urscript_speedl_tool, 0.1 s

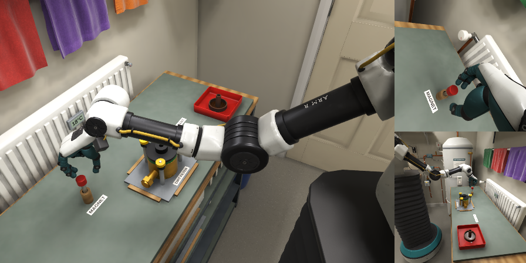R -288 610 511, 1 100 0, -99 1 -14, 40, tips 15 19 124, 24 74 125, 6 74 125, -9 41 65, -21 39 60. Base. Camera 756, 1 67 74, 100 -2 0

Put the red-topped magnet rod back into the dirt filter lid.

speedl(in_tool([0.006, 0.014, 0.003, 0.00, 0.00, 0.00]), a=5)
rq_move(150)
set_thumb([0.000, 0.000, 0.000])
set_index([0.000, 0.000, 0.000])
set_middle([0.000, 0.000, 0.000])
set_ring([0.000, 0.000, 0.000])
set_little([0.000, 0.000, 0.000])
set_base([0.000, 0.000, 0.00])
